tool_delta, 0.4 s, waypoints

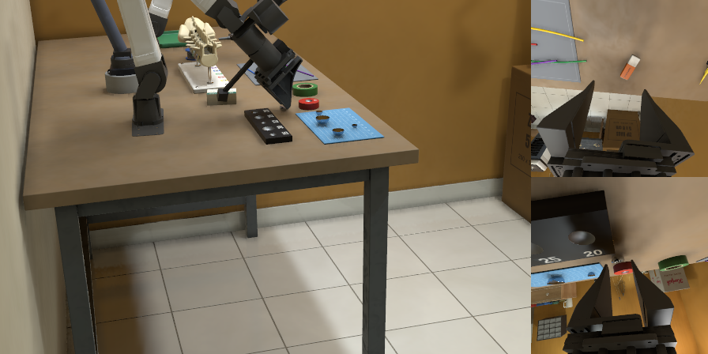R 22 525 1795, 61 76 25, -35 -2 94, 36. L -24 432 2383, 2 100 1, -15 -1 99, 75. Camera 548, -1 37 93, 100 3 0

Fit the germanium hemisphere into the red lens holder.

R484497481491541480500 L500500500
